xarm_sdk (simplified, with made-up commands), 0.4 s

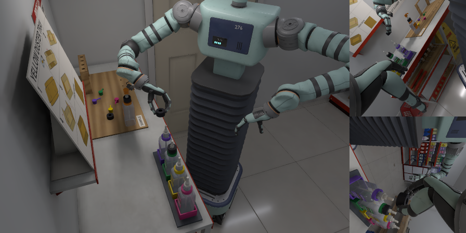R 465 -117 251, 53 50 -69, -68 74 1, 28, tips 13 18 104, 18 59 105, 3 59 105. L 338 211 182, 0 0 -100, -50 87 0, 81, tips 13 10 103, 18 -89 104, 3 -90 105. Base. Camera 1122 280 879, -68 -35 -65, -47 89 1
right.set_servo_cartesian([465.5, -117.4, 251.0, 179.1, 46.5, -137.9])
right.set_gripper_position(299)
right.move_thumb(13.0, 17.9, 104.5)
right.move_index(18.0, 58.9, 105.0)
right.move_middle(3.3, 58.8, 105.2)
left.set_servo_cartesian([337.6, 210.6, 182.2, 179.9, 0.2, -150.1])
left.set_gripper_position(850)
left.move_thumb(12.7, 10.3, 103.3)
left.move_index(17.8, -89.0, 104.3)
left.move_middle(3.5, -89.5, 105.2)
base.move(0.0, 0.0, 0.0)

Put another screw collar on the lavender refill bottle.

right.set_servo_cartesian([481.0, -86.1, 243.0, 179.2, 46.7, -122.8])
right.set_gripper_position(143)
right.move_thumb(13.9, 33.7, 100.6)
right.move_index(17.4, 48.7, 102.2)
right.move_middle(3.6, 52.4, 103.3)
left.set_servo_cartesian([337.4, 210.6, 182.2, 179.9, 0.2, -150.1])
base.move(0.1, 0.1, 0.0)
